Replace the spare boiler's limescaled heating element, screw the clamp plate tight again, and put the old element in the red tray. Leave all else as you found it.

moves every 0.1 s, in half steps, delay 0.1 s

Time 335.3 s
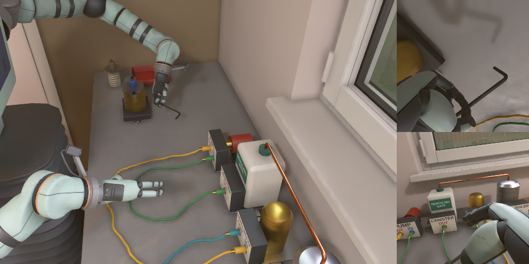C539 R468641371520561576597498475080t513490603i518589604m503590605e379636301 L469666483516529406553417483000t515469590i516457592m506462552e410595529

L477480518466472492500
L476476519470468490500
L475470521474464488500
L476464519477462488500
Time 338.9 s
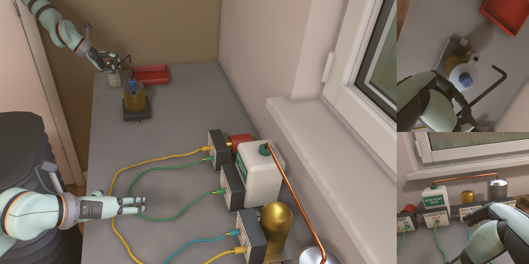C539 R460641361520562576597499475080t513490603i518589604m503590605e370635290 L434638505599508494508400496000t515469591i516457592m506462552e339570533

hold
hold
hold
hold
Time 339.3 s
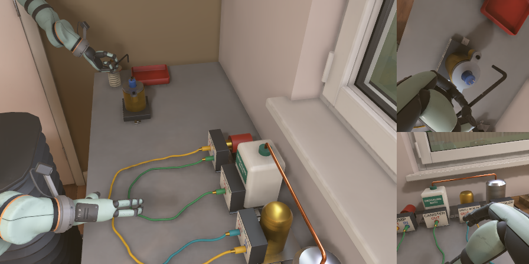C539 R459641359521561576597498475080t513490603i518589604m503590605e370635290 L432637503600507494507400495000t515469591i516457592m506462552e339570532

L498510499
L497524498498500499500
L497540498
L498546499
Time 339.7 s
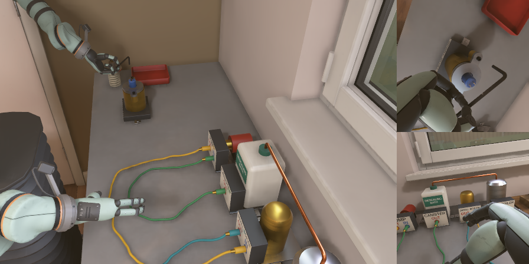C539 R460641359520562576597498475080t513490603i518589604m503590605e370635290 L433640503600507494507400495000t515469591i516457592m506462552e338575533

L498542499
L498530499
L498514499
hold
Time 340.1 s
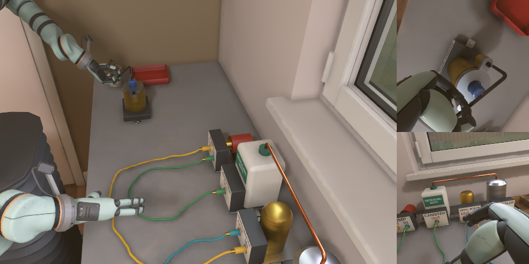C539 R459641359521562576597498475080t513490603i518589604m503590605e370635290 L433650503600507494507400496000t515469591i516457592m506462552e336586533

hold
hold
hold
L497502498501506498500
L495506496504512495500
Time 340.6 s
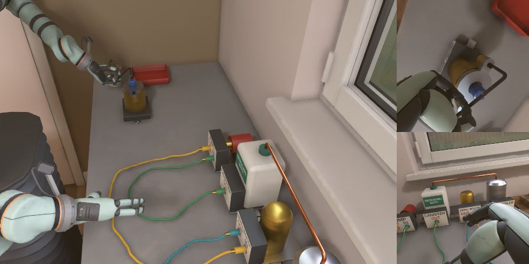C539 R459641359521562576597498475080t513490603i518589604m503590605e370635290 L433650503600507494507400496000t515469591i516457592m506462552e336587532

L496508499504510495500
L497506500
L498502499500502500500
L498500499
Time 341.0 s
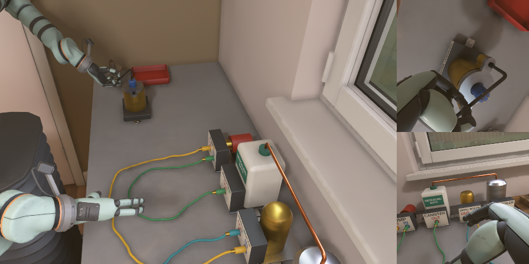C539 R459641359521562576597498475080t513490603i518589604m503590605e370635290 L432652503599505488504400494000t515469591i516457592m506462552e335588532

hold
L500498497
L498498499
L497498500
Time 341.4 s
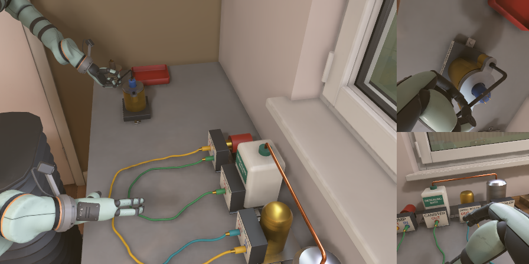C539 R459641359521562576597498475080t513490603i518589604m503590605e370635290 L432653503599505487504400494000t515469591i516457592m506462552e335589532

L498498499
L501500498
L498500499
hold
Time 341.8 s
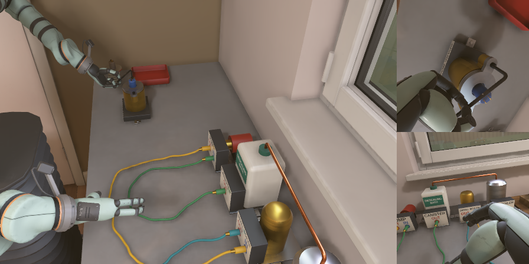C539 R459641359521562576597498475080t513490603i518589604m503590605e370635290 L432653503599505487504400494000t515469591i516457592m506462552e335589532

L498498499
hold
hold
L498498499
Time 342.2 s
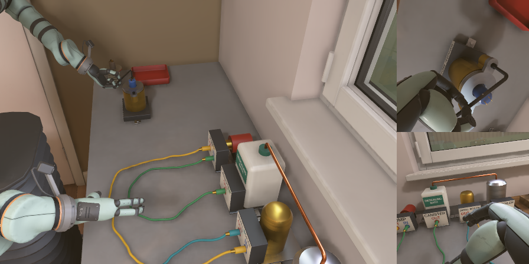C539 R459641359521562576597498475080t513490603i518589604m503590605e370635290 L432654503599505487504400494000t515469591i516457592m506462552e335589532

L498500499
L500500500
hold
L498498499
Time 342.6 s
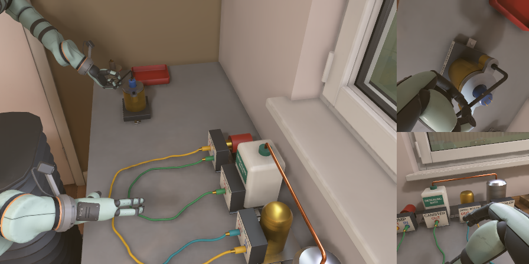C539 R459641359521562576597498475080t513490603i518589604m503590605e370635290 L432654503599505487504400494000t515469591i516457592m506462552e335590532

hold
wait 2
L491496506500514500500
L482496511500530500500
L478496513500536500500t500491494
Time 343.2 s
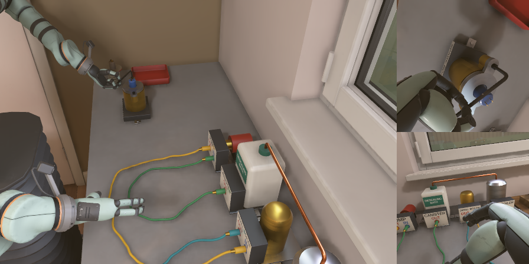C539 R459641359521562576597498475080t513490603i518589604m503590605e370635290 L432654503598505483504400494000t515469591i516457592m506462552e335588532

L479498515500536500500t500489493i502510493
L481498516500534500500t501488492i503511492
L483496517500534500500t501489494i502510494
L484496518500536500500t501488492i502511492
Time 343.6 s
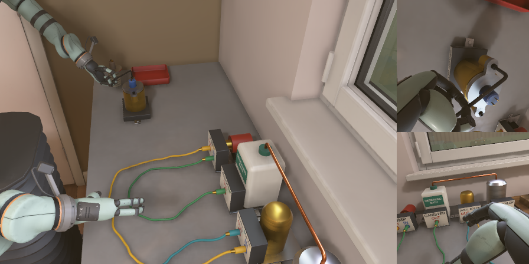C539 R459641359521562576597498475080t513490603i518589604m503590605e370635290 L427654506590505458502400493000t515469590i516457592m506462552e334580532

L484496518500536500500t502486491i503513491
L486496519500534500500t502485490i503514490
L487496521500534500500t502483489i503515488
L489498522501534498500
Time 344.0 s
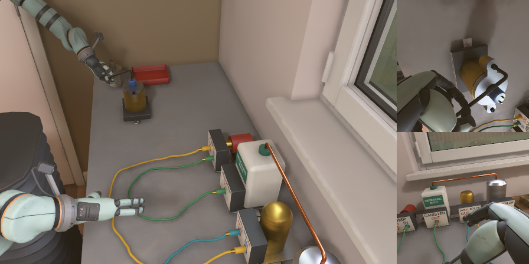C539 R459641359521562576597498475080t513490603i518589604m503590605e370635290 L423654509576505435500400493000t515468590i516457592m506462552e337577533

L492498521501534498500
L493496522500534500500
L493496522500534500500
L496498522500534500500
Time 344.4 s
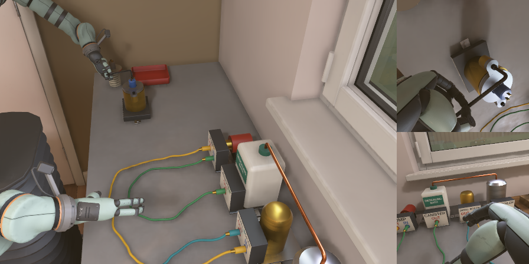C539 R459641359521562576597498475080t513490603i518589604m503590605e370635290 L421654514556504418498400493000t515468590i516457592m506462552e340581533

L497496520500534500500
L499496522501536498500
L502496521500536500500t502485490i503514489
L502496521500534500500i503515489
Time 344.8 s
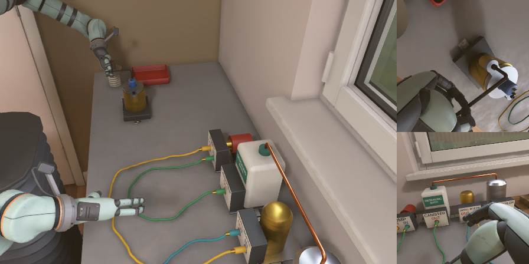C539 R459641359521562576597498475080t513490603i518589604m503590605e370635290 L419654518532504405496400494000t515468590i516457592m506462552e346587534

L503496522501534498500t502484489i503515488
L505498521501536498500t501485490i503514489
L507498518500532500500i503515489
L505496511500520500500t502484489i504515488
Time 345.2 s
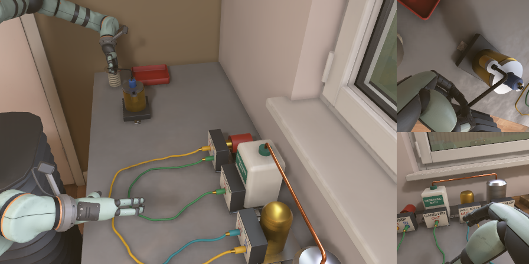C539 R459641359521562576597498475080t513490603i518589604m503590605e370635290 L419654523510504401495400495000t515468590i516457592m506462552e357594533

hold
Lt502485490i503514489
Lt501490494i502510493
Lt501492495i502508495
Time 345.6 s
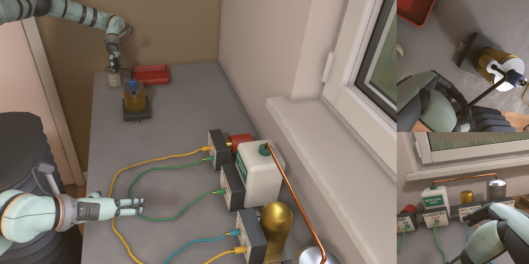C539 R459641359521562576597498475080t513490603i518589604m503590605e370635290 L419654525497504400494400496000t515468590i516457592m506462552e362595532

hold
L498496496
hold
hold
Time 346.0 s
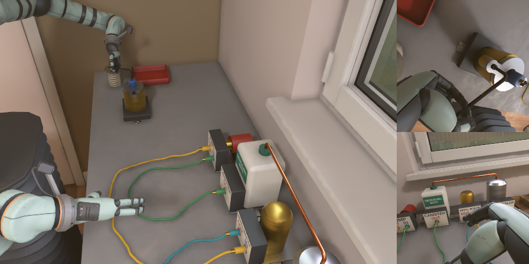C539 R459641359521562576597498475080t513490603i518589604m503590605e370635290 L419654525497504400494400496000t515468590i516457592m506462552e362595532

L500496497
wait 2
L497496490500488500500
L493496482500476500500
L493496480501474498500
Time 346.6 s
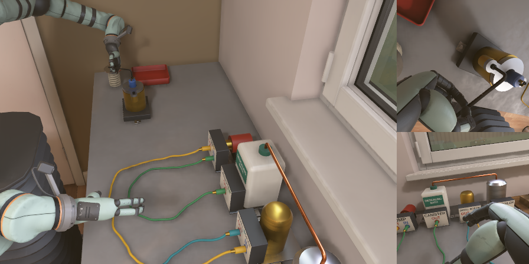C539 R459641359520562576597498475080t513490603i518589604m503590605e370635290 L419654524501504400494400496000t515469590i516457592m506462552e360594533

L494496481501474498500
L497494488500484500500
Lt501490494i502509494
L498494499t501491495i502508495
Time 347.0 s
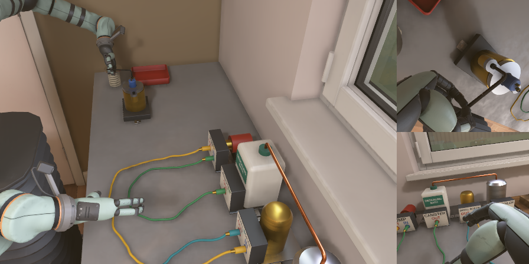C539 R459641359521562576597498475080t513490603i518589604m503590605e370635290 L419654521518505402495400494000t515469590i516457592m506462552e351591534

L497492500500500500500t501492495
L497492498
Lt501491495
L497492498t500489494i502510494
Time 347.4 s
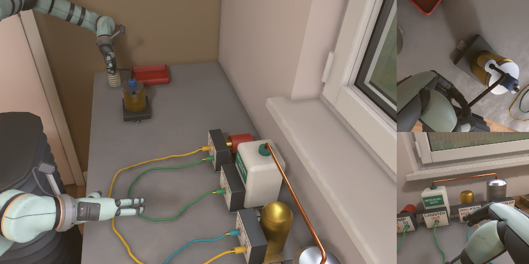C539 R460641359520562576597498475080t513490603i518589604m503590605e370635290 L419653521518505402495400494000t515469590i516457592m506462552e351590534

L497490500t501488493i503511492
L497490500t501486492i503513491
L497490498t501485490i503514489
L498488496t502483489i504515488
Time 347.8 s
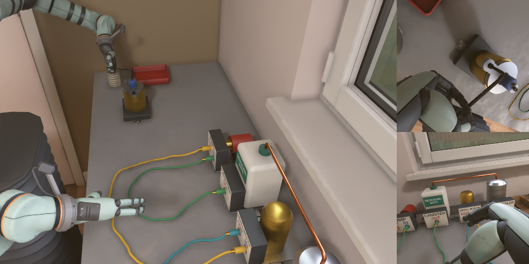C539 R460641359521562576597498475080t513490603i518589604m503590605e370635290 L419652521518505402495400495000t515468591i516457592m506462552e351590534

L498488499t501487492i503512491
L498488499t500492495i502508495
L500488497
hold
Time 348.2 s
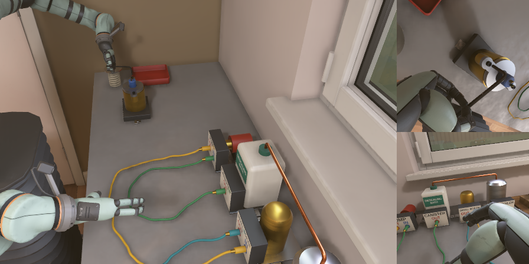C539 R459641359521562576597498475080t513490603i518589604m503590605e370635290 L419650521518505402495400494000t515468591i516457592m506462552e350588534

hold
hold
hold
L498496489499486502500
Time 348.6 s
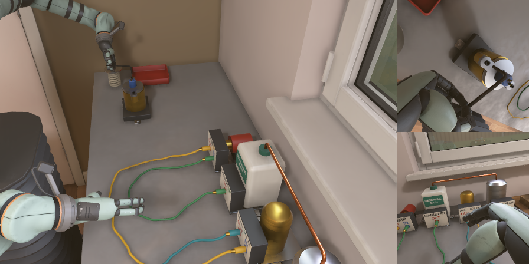C539 R459641359521562576597498475080t513490603i518589604m503590605e370635290 L419650521518505402495400494000t515469591i516457592m506462552e350588534

L497496480499472502500
L498496476500466500500e466460500
L499496474499464502500
L499496474499462502500
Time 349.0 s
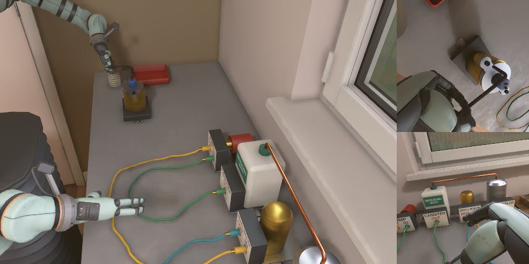C539 R459641359521562576597498475080t513490603i518589604m503590605e370635290 L420650517538504407497400494000t515469591i516457592m506462552e345583534

L502498474500462500500
L503498475500464500500
L506496475500464500500
L508496476500464497500
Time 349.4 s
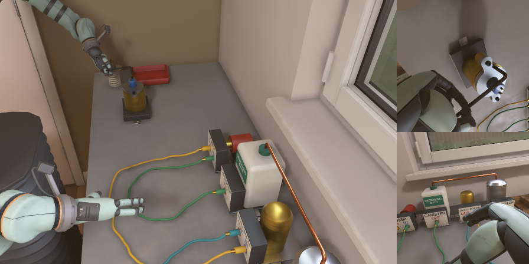C539 R459641359521562576597498475080t513490603i518589604m503590605e370635290 L422650512562504422500400495000t515469591i516457592m506462552e340575533

L509496477500464497500
L512496477500462500500
L512498477500462500500
L511498478500466500500
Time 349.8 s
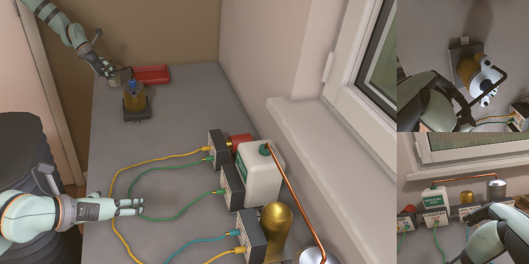C539 R459641359521562576597498475080t513490603i518589604m503590605e370635290 L424650508579503439500400495000t515469591i516457592m506462552e337572532

L510496483500470500500
L507496490500482500500
hold
hold
